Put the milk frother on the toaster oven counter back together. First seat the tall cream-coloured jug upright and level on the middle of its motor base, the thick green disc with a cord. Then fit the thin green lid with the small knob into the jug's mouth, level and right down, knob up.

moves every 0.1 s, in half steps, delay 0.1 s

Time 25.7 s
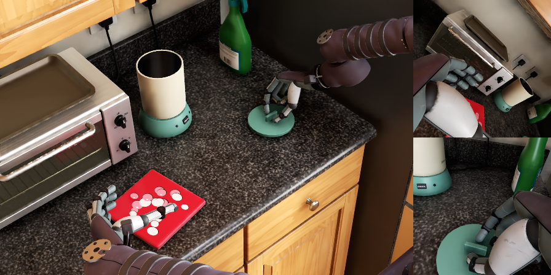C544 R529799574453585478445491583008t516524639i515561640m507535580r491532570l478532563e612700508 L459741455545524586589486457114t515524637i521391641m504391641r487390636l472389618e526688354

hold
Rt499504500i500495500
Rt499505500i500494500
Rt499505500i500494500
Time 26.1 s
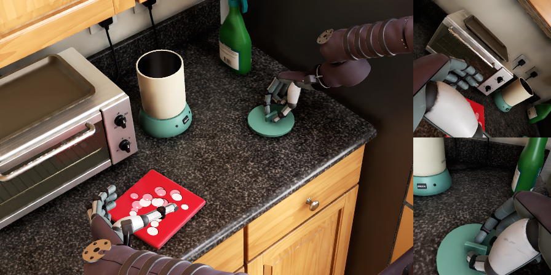C544 R529799574453585478445491583004t516527640i515558641m507535580r491532570l478532563e612700508 L459741455545524586589486457114t515524637i521391641m504391641r487390636l472389618e526688354

Ri500495500
Rt499505500i500494500
Rt499505500i500499500
Rt499502499i500497499
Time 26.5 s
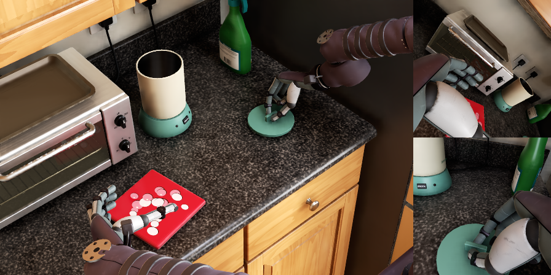C544 R529799574453585478445491583000t516532640i515553641m507535580r491532570l478532563e612700508 L459741455545524586589486457114t515524637i521391641m504391641r487390636l472389618e526688354

Rt500508497i501490495m500500498r500500498l500500498
Rt500515495i502483492m500500496r500500496l500500497
Rt501519493i503479490
Rt501513496i503486494m500500496r500500496l500500497
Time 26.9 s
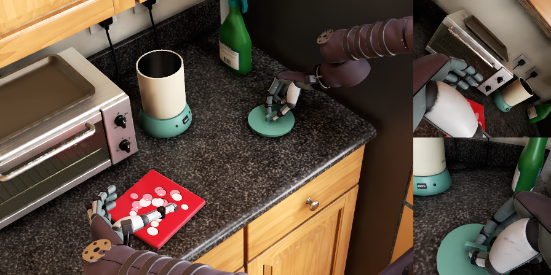C544 R529799574453585478445491583000t516533640i515551641m507535578r491532568l478532561e612700508 L459741455545524586589486457114t515524637i521391641m504391641r487390636l472389618e526688354

Rt501508498i502492497m500500496r500501496l500501497
Rt500508498m500500496l500501497
Ri501491496m500500496r500501497l500501497
Rm500500496r500501497l500501497
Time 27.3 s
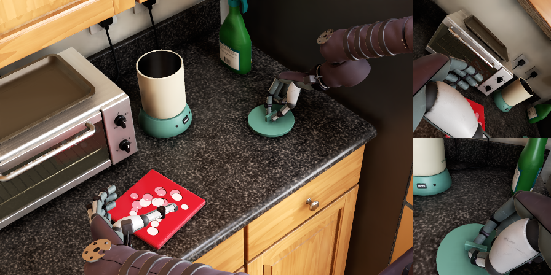C544 R529799574453585478445491583000t516533640i516551641m507536573r491533563l478533557e612700508 L459741455545524586589486457114t515524637i521391641m504391641r487390636l472389618e526688354

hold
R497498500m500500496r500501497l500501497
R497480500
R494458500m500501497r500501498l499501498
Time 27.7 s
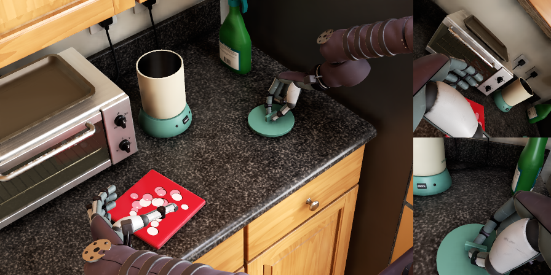C544 R529799574453585478445491583000t516533640i515551641m507536568r491534560l478534554e612700508 L459741455545524586589486457114t515524637i521391641m504391641r487390636l472389618e526688354

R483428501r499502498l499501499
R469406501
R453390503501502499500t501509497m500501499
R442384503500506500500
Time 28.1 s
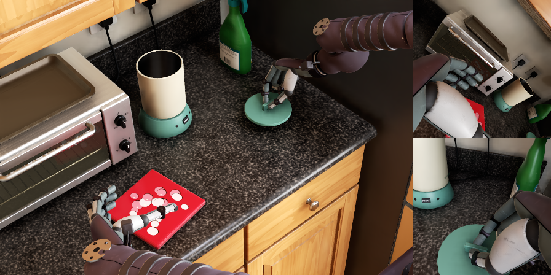C544 R526787574453585478445491583000t515533640i515551641m507537566r490536557l477535552e611697503 L459741455545524586589486457114t515524637i521391641m504391641r487390636l472389618e526688354

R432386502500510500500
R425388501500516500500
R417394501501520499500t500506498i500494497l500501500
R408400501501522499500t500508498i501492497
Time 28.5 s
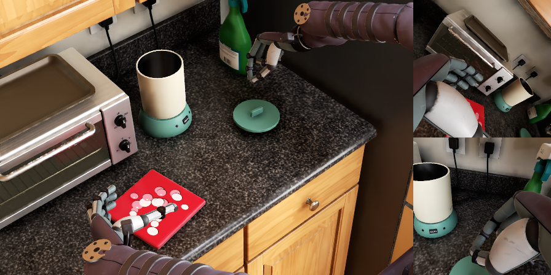C544 R515767575452585481450491586000t516536638i516547639m507537566r490537557l477535552e605692495 L459741455545524586589486457114t515524637i521391641m504391641r487390636l472389618e526688354

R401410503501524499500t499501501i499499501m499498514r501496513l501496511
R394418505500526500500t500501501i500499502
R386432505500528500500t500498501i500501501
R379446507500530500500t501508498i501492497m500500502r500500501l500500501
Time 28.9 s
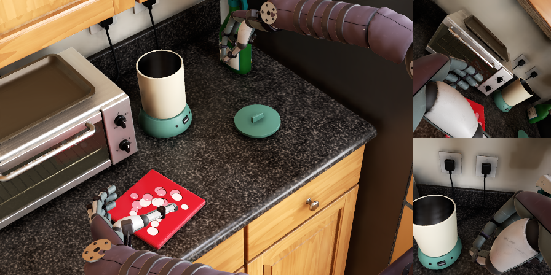C544 R498751576450586488463492593000t515536640i515548641m506535578r491532569l478531562e591691487 L459741455545524586589486457114t515524637i521391641m504391641r487390636l472389618e526688354

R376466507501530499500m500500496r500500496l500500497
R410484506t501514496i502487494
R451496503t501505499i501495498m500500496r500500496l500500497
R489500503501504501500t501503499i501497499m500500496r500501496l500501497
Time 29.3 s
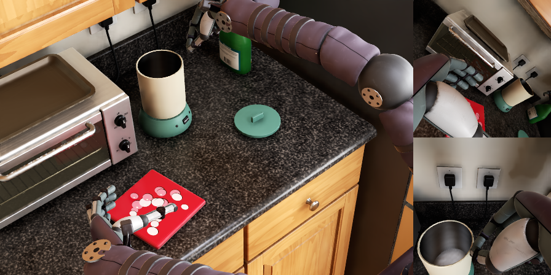C544 R479745578450586495477492597000t515537640i515547640m506535576r491533566l478531560e570698482 L459742455545524586589486457114t515524637i521391641m504391641r487390636l472389618e526688354

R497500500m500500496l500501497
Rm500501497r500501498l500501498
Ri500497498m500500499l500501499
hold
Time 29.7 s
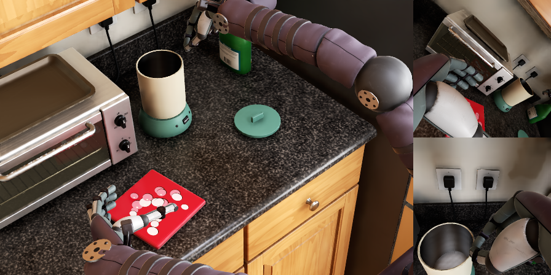C544 R479745578449586496478491597000t515536640i516547641m507536571r491534562l478532557e569699481 L459741455545524586589486457114t515524637i521391641m504391641r487390636l472389618e526688354

R501504499500498500500t500503499i500498499m500500501r500500501
R514516500499494501500t500496499i500505500m500500503r500499503l500500502
R531532499496488502500t500486500i500514501r500499506l500499505
R555554500496482502500t500481500i500519501m499500503r500499507l500499506
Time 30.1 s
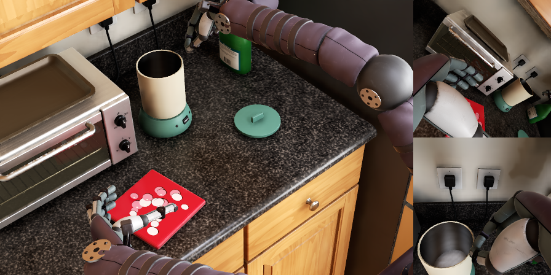C544 R480746578449586495476491597000t515534639i515550640m507536574r491533564l478533557e570699482 L459741455545524586589486457114t515524637i521391641m504391641r487390636l472389618e526688354

R572570496496478502500m500500503l500499504
R586580493499478501500m500500503
R592586490499478501500t500498500m500499504
R596588488500480500500i500500499
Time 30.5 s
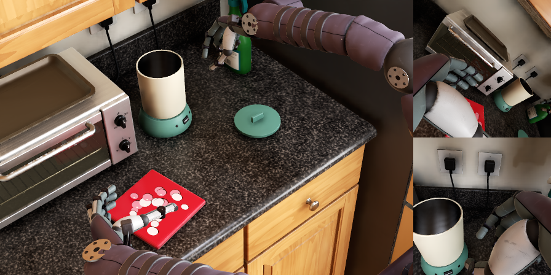C544 R493758577449585487464493593019t515517639i515567641m507536577r491533570l478532562e582695487 L459741455545524586589486457114t515524637i521391641m504391641r487390636l472389618e526688354

R596588488500482500500
R596586486500486500500m500500501
R594584484501488499500t500501500i500499500
R589578484503488500500
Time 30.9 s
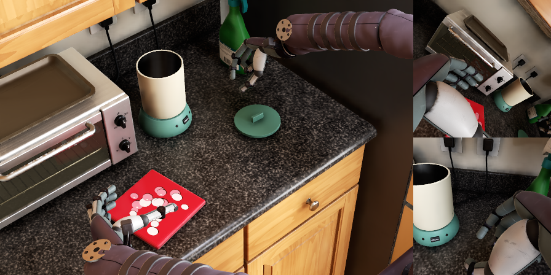C544 R510774575450585482455492589019t515517639i515567640m506535580r491533570l478532562e598693495 L459741455545524586589486457114t515524637i521391641m504391641r487390636l472389618e526688354

R577568488503490500500
R559552492501492499500
R538536495
R517520497
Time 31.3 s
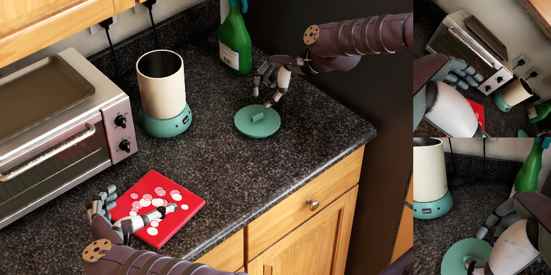C544 R523785573451585481450491586018t515518639i515566641m506535580r491533570l478532562e610694500 L459741455545524586589486457114t515524637i521391641m504391641r487390636l472389618e526688354

R506508497
hold
hold
hold
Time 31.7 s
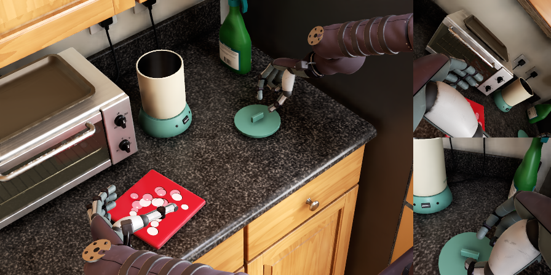C544 R525787572452585480450491586018t515518639i515566641m506535580r491533570l478532562e612695501 L459741455545524586589486457114t515524637i521391641m504391641r487390636l472389618e526688354

R492512503500498500500t500501500i500499500
R488526507500496500500t500506499i500494498m500500498r500500498l500500499
R480542509500494500500t500503500i500497499m500500499r500500499l499500500
R480548509501494501500t500508499i500492498m500500497r500500497l500500498
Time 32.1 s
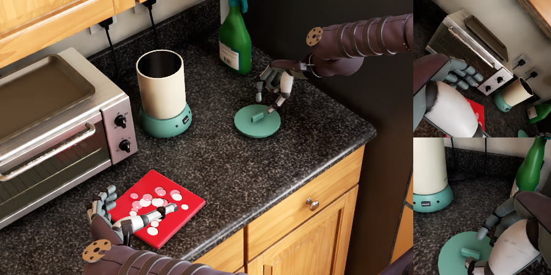C544 R524789573452585480449492586015t515519639i515564640m506535580r491533570l478532562e612696502 L459741455545524586589486457114t515524637i521391641m504391641r487390636l472389618e526688354

R482548505t500501500i500500501m500500501r500500501l500500501
R484542502t500507499i500494499m500500498r500500498l500500498
R487532499t500500501i500501501m500500502r500500502l500500501
R491522497t500506499i500494498m500500499r500500499l500500499
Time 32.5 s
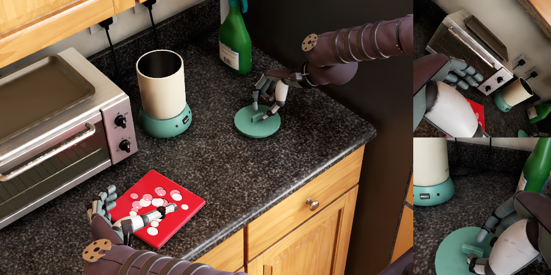C544 R521797574452585479447491584006t515526639i515559639m506535578r491533568l478532561e611701508 L459741455545524586589486457114t515524637i521391641m504391641r487390636l472389618e526688354

R496512499t500496501i500503501m500500502r500500502l500500502
hold
hold
Rt499503501i499497501
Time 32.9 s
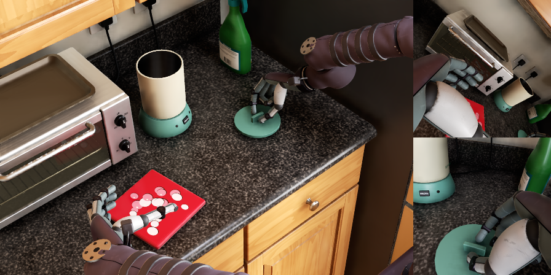C544 R521799574452585479447491584007t516525639i515560640m506535579r491533570l478532563e610702510 L459741455545524586589486457114t515524637i521391641m504391641r487390636l472389618e526688354

hold
Rt499504500i500496500
Rt499505500i500494500
Rt499505500i500494500
